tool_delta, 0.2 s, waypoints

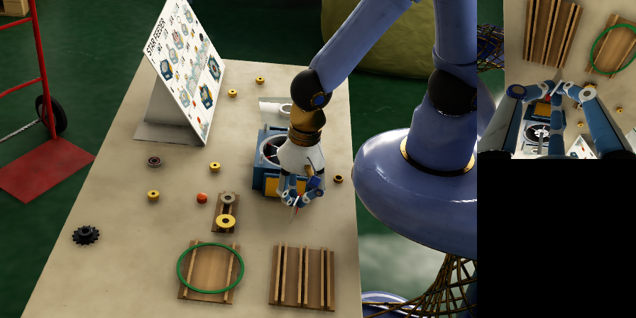R 146 827 939, -2 100 -3, -93 -1 36, 1, tips 0 -12 145, 3 3 145, -8 4 144. Base. Camera 980, 3 61 79, 100 -4 0

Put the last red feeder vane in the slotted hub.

R434508485500501519499t500513493i485490488m514492491 B500500500
